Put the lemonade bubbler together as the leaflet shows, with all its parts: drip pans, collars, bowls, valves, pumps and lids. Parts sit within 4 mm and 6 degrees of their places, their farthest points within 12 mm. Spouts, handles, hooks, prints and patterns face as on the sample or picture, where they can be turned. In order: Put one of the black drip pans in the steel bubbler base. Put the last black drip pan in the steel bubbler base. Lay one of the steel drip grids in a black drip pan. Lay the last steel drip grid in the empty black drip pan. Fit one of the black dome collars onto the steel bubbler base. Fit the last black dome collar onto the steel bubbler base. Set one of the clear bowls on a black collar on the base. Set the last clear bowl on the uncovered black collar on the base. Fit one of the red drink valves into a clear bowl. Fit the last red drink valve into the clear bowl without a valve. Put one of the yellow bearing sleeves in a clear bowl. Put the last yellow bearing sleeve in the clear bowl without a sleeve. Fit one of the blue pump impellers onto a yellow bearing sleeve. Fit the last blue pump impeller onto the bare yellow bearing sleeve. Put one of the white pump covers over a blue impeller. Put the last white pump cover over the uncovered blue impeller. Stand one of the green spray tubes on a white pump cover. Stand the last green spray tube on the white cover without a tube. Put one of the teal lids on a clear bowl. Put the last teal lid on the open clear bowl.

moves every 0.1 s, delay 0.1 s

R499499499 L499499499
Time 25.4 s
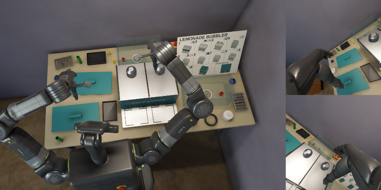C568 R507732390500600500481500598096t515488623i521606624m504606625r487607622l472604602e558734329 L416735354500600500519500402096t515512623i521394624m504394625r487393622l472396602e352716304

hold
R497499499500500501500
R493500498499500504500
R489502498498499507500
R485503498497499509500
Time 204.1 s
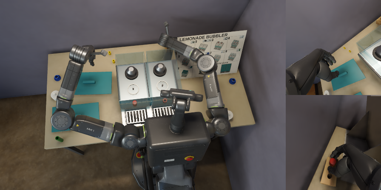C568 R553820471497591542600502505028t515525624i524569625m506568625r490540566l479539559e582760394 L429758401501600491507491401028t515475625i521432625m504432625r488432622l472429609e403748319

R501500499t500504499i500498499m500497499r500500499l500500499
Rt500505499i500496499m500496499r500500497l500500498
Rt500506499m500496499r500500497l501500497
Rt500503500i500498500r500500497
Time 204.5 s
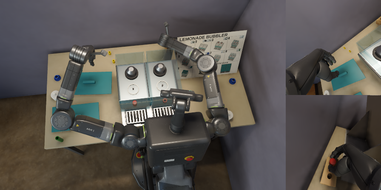C568 R553820471497591541600501505020t516530623i524564624m506566624r490540562l479539557e582760394 L429758401501600491507491401028t515475625i521432625m504432625r488432622l472429609e403748319

Rr500500497l501501498
R501495499m500497500l500500498
R501491499t500504499i500499500r500501498l500501498
R501486499i500498500
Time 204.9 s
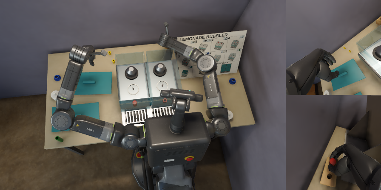C568 R552819471497591541600502505020t515530624i524564625m506565625r490540560l479540554e582759394 L429758401501600491507491401028t515475625i521432625m504432625r488432622l472429609e403748319

R501483499t500502499i500499500r500502499l500501499
R501481499r499501500
R501481499t500504499m500497499
R500481500499499500500i499499500
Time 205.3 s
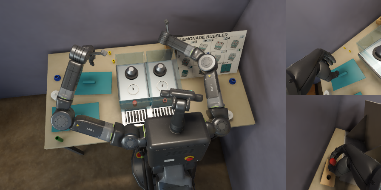C568 R552812471497591541600502505020t515529624i524564625m506565625r490542559l479541553e582756394 L429758401501600491507491401028t515475625i521432625m504432625r488432622l472429609e403748319

R498479501499497500500t500503500l500500501
R495479503497495501500i500499500
R492480505496493501500t500504499
R491481505496492501500l501500500
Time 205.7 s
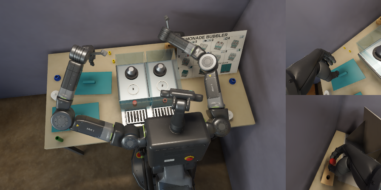C568 R550804473493593537599503511020t515530624i524564625m506565625r490542559l478541554e580754393 L429758401501600491507491401028t515475625i521432625m504432625r488432622l472429609e403748319

R492483505497492501500t500505499i500498500m500496499l501500499
R496487503498495502500r500500499
R498493501499497501500
hold
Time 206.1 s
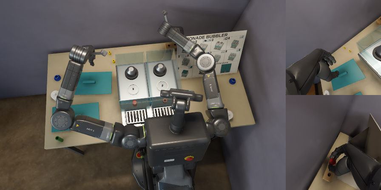C568 R547799474489594533598505519019t515530624i524563625m506565625r490542559l479541553e578752392 L429758401501600491507491401028t515475625i521432625m504432625r488432622l472429609e403748319

hold
R501499499500500500500
hold
hold
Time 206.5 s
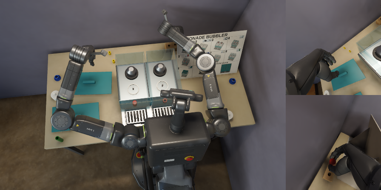C568 R547799475489594533598505520019t515530624i524563625m506565625r490542559l479541553e578752392 L429758401501600491507491401028t515475625i521432625m504432625r488432622l472429609e403748319

R499491498498496501500t500509498i499497499m500494498
R497483497497491501500t501515496i499494498m500492497r500501499e502489497
R495474496496487501500r500501498l500501499
R492469495494483502500t501515496i499494498m499491497l500501498
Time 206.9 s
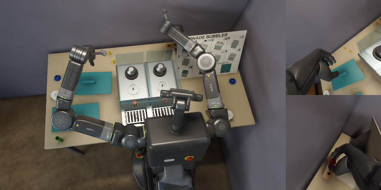C568 R545793474485595528595507530017t516531624i524562625m507564625r490542558l478541553e579748391 L429758401501600491507491401028t515475625i521432625m504432625r488432622l472429609e403748319

R491466493494482502500t501515495m499490496r500501498
R492466491495482502500i499493498
R492464486496482502500t500516495
R492462480497482502500
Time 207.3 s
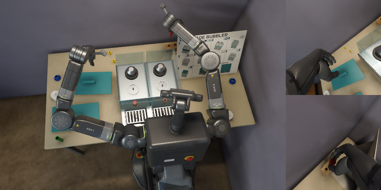C568 R541779470476596515584512553017t516531624i524562625m506564625r490543556l478542551e583742389 L429758401501600491507491401028t515475625i521432625m504432625r488432622l472429609e403748319

R492460473498482502500t500517495m500490496e518477491
R492459467499483502500m500489496e521475488
R493460463500484502500t500518494i499493498e522476487
R494461461501484502500t500519494
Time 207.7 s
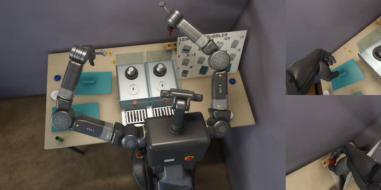C568 R537764459472596508570515570017t516531624i524562625m506564625r490543556l478542551e592731384 L429758401501600491507491401028t515475625i521432625m504432625r488432622l472429609e403748319

R494464463501483502500t501521492i498491497m499487494
R495468465500482502500
R495475469500482502500
R496480473500482502500m500487495
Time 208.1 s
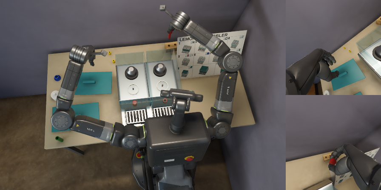C568 R533749442468595500547515587016t516532624i523562625m505564625r490543556l478542551e601726379 L429758401501600491507491401028t515475625i521432625m504432625r488432622l472429609e403748320

R496484476499481503500
R497486478499481503500e513499497
R497488479499481502500
R498489479500481502500
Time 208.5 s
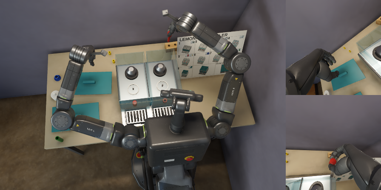C568 R531743432466594490520517596016t516532624i523562625m505564625r490543556l478542551e607725378 L429758401501600491507491401028t515475625i521432625m504432625r488432622l472429609e403748320

R498491479500481502500
R498492478500481502500t500520493
R498493477499481503500
R498495476499481503500
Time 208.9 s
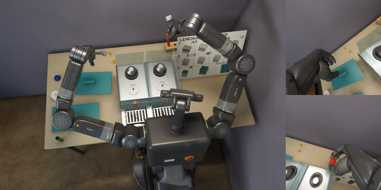C568 R529740423467593481492517598016t516532624i523562625m505564625r490543556l478542551e612728378 L429758401501600491507491401028t515475625i521432625m504432625r488432622l472429609e403748320

R499497475500481502500
R499499473500481502500e510506501
R500501472500482503500e511507501
R501502471500482503500e511509502
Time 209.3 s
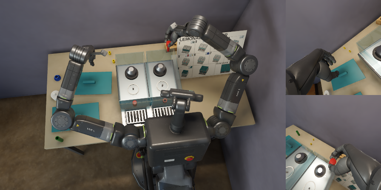C568 R528740414470592474469517594016t516532624i523562625m505564625r490543556l478542551e617730378 L429758401501600491507491401028t515475625i521432625m504432625r488432622l472429609e403748319

R501504470500481503500e510513504
R500505469500480502500e510511502
R500506469500481502500e508511503
R500504468501481503500t499520493i499492497m501487494
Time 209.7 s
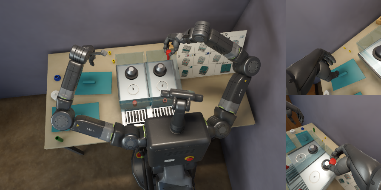C568 R528743399476591466441515579016t516532624i523562625m505564625r490543556l478542551e621735379 L429758401501600491507491401028t515475625i521432625m504432625r488432622l472429609e403748319

R501505468500481503500
R502506469500481502500
R501505469500481502500
R500505469500481503500
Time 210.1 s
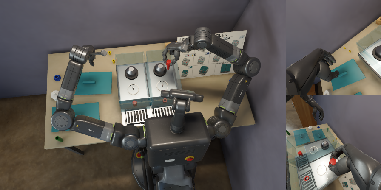C568 R528745386483591461421511560016t515531624i524561625m507564625r490543556l478542551e622740381 L429758401501600491507491401028t515475625i521432625m504432625r488432622l472429609e403748319

R500505471500481503500
R500505474500481502500
R499505478500481502500e492507506
R498505482500481502500
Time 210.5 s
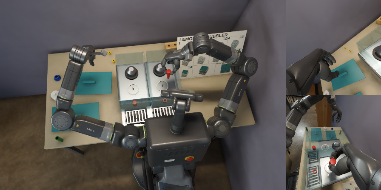C568 R527748375492590458407508536016t515531624i524561625m507564625r490543556l478542551e621744384 L429758401501600491507491401028t515475625i521432625m504432625r488432622l472429609e403748319

R498505485500481502500
R498504487500482502500
R498504488500481502500
R498505489500481502500
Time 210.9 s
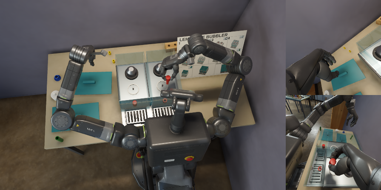C568 R526750369501590457401506509016t515531624i524561625m507564625r490543556l478542551e615748388 L429758401501600491507491401028t515475625i521432625m504432625r488432622l472429609e403748320

R498505489500481502500t501521493i499494498m499486494
R498505489500481502500
R498506489500481502500e483507506
R498508489500481502500e483509506
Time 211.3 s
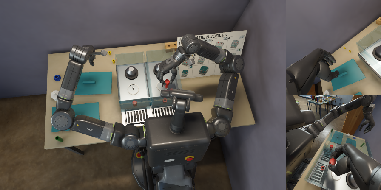C568 R525752366509591459401503485016t515531624i524561625m507564625r490543556l478542551e608752391 L429758401501600491507491401028t515475625i521432625m504432625r488432622l472429609e403748319

R499513489500482502500
R499516489500482502500
R500513492501487501500
R500508494501492500500
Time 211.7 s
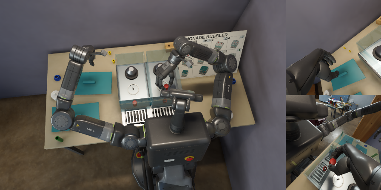C568 R525759362518591463409501458016t515531624i524561625m507564625r490543556l478542551e602758393 L429758402501600491507491401028t515475625i521432625m504432625r488432622l472429609e403748320

R501504497500496500500
hold
hold
Rt502521492
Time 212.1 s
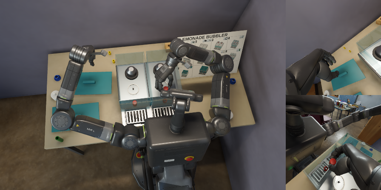C568 R525760361519591463411501455016t515531624i524561625m507564625r490543556l478542551e600759394 L429758401501600491507491401028t515475625i521432625m504432625r488432622l472429609e403748320

hold
hold
R502504497501500501500i499493498m499485493
R503511494502500501500t501521492
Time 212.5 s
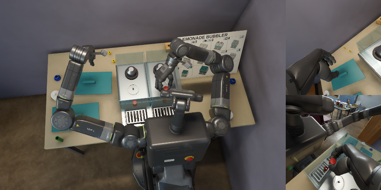C568 R525761361519591464411500455016t516532624i524562625m507564625r490543556l478542551e601759394 L429758401501600491507491401028t515475625i521432625m504432625r488432622l472429609e403748320

R504519492502500502500
R505524490503500503500
R505525490503500503500e512513500
R504522491502500502500e511511499
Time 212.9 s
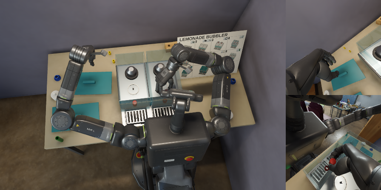C568 R526770358516593467411499455016t516532624i524561625m507564625r490543556l478542551e605765394 L429758401501600491507491401028t515475625i521432625m504432625r488432622l472429609e403748320

R502517494501500501500
R501511497
R501508499
R501506500
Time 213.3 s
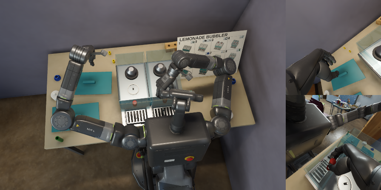C568 R526776356515594468411499455016t516532624i524561625m507564625r490543556l478542551e607768394 L429758401501600491507491401028t515475625i521432625m504432625r488432622l472429609e403747319

hold
hold
hold
R502505499
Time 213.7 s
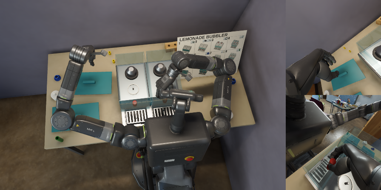C568 R526777356515594468411499455016t516532624i524561625m507564625r490543556l478542551e607768394 L429758401501600491507491401028t515475625i521432625m504432625r488432622l472429609e403747319

R502510499
R501515499
R501517499
R501518499
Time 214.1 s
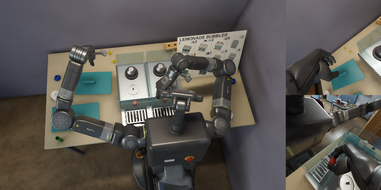C568 R526782356515594468411499455016t517532624i524561625m507564625r490543556l478542551e608772394 L429758401501600491507491401028t515475625i521432625m504432625r488432622l472429609e403747319

R501517499
R501516499
R501514499
hold
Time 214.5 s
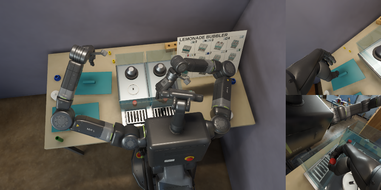C568 R526787356515594468411499455016t518531624i524561624m507563624r490543556l478542551e609775393 L429758401501600491507491401028t515475625i521432625m504432625r488432622l472429609e403747319

R502508499t500522492i498491497m499489497
hold
hold
hold
R501503499t500511497i499496499m499494498
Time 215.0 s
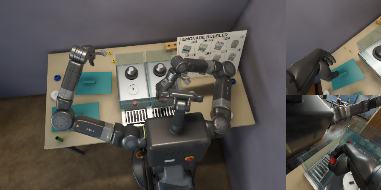C568 R526787356515594468411498455015t518532623i524561624m507563624r490543556l478542551e609776393 L429758401501600491507491401028t515475625i521432625m504432625r488432622l472429609e403747320

R501500499t500499500i500499500m500499500
R501499499i500501500m500501500
Rt500499500i500502500m500501500
Rt500499500i500502500m500502500
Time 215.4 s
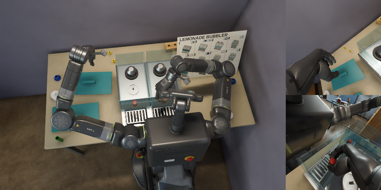C568 R526787356515594468411499455020t518529624i525563625m507565625r490543556l478542551e609775393 L429758401501600491507491401028t515475625i521432625m504432625r488432622l472429609e403748319

Rt500499500i500502500
Rt500499500m500501500
hold
Rt499499500i500502500r500499502l500499502
R501496500t498498500i499503500m500501500r500500504l500499503 L501502502500501500500t500496499i500501500r500502500l500502500
R501489500r500499503l501497504e500491501 L501507508501503500500t501491498i500504499m500501500
R501478501t498498501m500501501r500498506l501499505 L502515518501507500500t500497500i500501500m500501500r500501500
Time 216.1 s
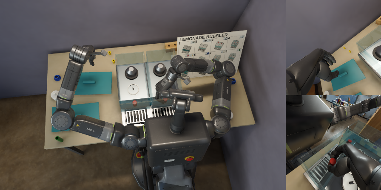C568 R526784356515594468411499455025t516527624i524567625m507567625r490542560l478539555e609774394 L429760404501600492504492400021t516469623i521434625m504433625r488433622l472431609e403748320

R501466502 L502524529501511500500t500494499i500503500m500502500
R500456503r500499505l500501503 L501530536502514500500t499504501i500500501m500501500
R500451504r500500502l500500502 L501533538503515500500e504505519
R504450506501502500500r500500502 L503535539503516500500i500499500
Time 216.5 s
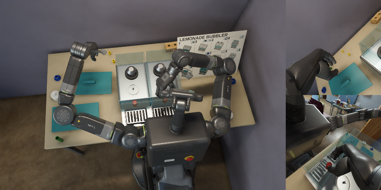C568 R526769358515594468411499455027t515525625i524567625m507568626r490540565l478540559e605764394 L429772417500600493487493401022t515471624i521434626m504434625r488433622l472431609e405751327

R511453508502506500500 L506535538502517500500t500502500
R519463510503510500500e517474491 L510536536502517500500
R526475512504514499500 L513535533502518500500
R529484514505516499500 L516535529502519500500
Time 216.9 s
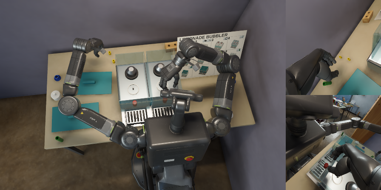C568 R533753363511595470405501467027t515525625i524567625m507568626r490540566l478539559e612753390 L433787433498600496462495408024t515473624i521434625m504434625r488433622l472431609e409755339

R528489515506517499500 L518535527501519500500
R527492515506517499500 L519534526501518500500
R526494516506517498500 L521534526501518500500
R525497517506517498500 L520532524501518500500
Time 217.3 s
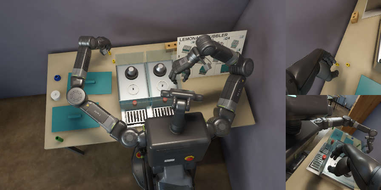C568 R545749371506597477400505495027t515525625i524567625m507568626r490540566l478539559e625750384 L442804446498600497436496423024t515473624i521434625m504434625r488433622l472431609e416762352

R524499517506516498500 L518529521500516500500
R520499513505514499500 L514522516500513500500e524511526
R513499508503509499500 L510513510500508500500
R507499504502504499500 L504505504501504500500
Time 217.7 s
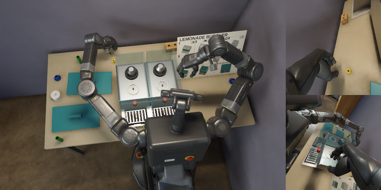C568 R552749376504598482401507513027t515525625i524567625m507568626r490540566l478539559e633750379 L447813452497600497424496435024t515473624i521434625m504434625r488433622l472431609e425767362

L501502500
R500499499500501500500
R500499499
hold
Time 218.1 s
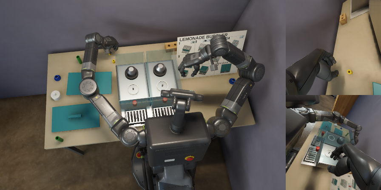C568 R552749376504598482401507514027t515525625i524567625m507568626r490540566l478539559e634750379 L447813452498600498424497435024t515473624i521434625m504434625r488433622l472431609e425767363

B500501500
B496509500
B490522499
B484535499
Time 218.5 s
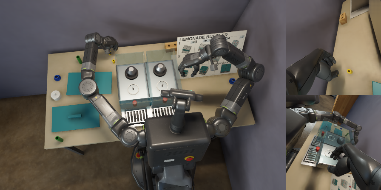C568 R548750373504598481401506514027t515525625i524567625m507568626r490540566l478539559e630750376 L443813450497600497424496435024t515473624i521434625m504434625r488433622l472431609e421767361

B481543499
B481543499
B484535499
B490521500
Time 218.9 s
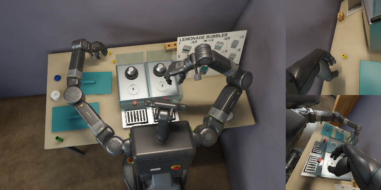C568 R529749362505598482401508514027t515525625i524567625m507568626r490540566l478539559e613750366 L424813439498600498424497435024t515473624i521434625m504434625r488433622l472431609e405767351

hold
hold
hold
hold
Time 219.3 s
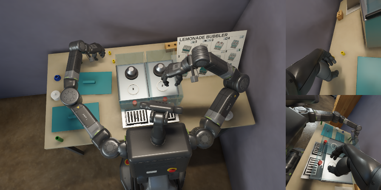C568 R532750364504598481401507515027t515525625i524567625m507568626r490540566l478539559e612750365 L426813440497600497424496436024t515473624i521434625m504434625r488433622l472431609e404767351

hold
L499498498
hold
hold
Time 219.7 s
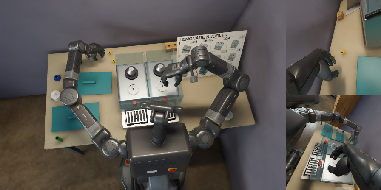C568 R530749363504598482401507514027t515525625i524567625m507568626r490540566l478539559e612750365 L425813439498600498424497435024t515473624i521434625m504434625r488433622l472431609e403767350

hold
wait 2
Lt500503501i500496501m500499501
Lt500513502i501484502m500490502r500507497l501503499
Lt500527501i502473501m501476502r501523479l505518491
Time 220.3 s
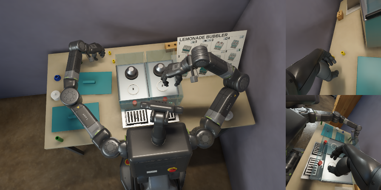C568 R530749363504598482401507514027t515525625i524567625m507568626r490540566l478539559e612750365 L425813440498600498424497435033t515477625i521427627m504431626r488435621l472432609e404767350

Lt500533498i502471499m502467500r502528457l507529474
Lt501526497i502477497m502471498r504515457l505524459
Li501488497r501503472l503509463
Lr500500489l501501481
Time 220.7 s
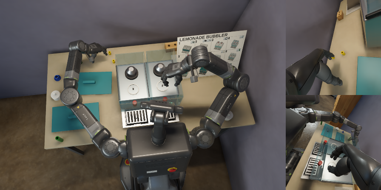C568 R530749363504598482401507514027t515525625i524567625m507568626r490540566l478539559e612750365 L425813440498600498424497435096t515510624i524397625m506397626r490461576l479462573e404767350

Lr500500494l500499493
Lt500499500i500501500m500501500r500499495l500499497
L505496500t500494501i500506500m500507500
L511494501500501500500t499488501i500510500m500512500l500500499
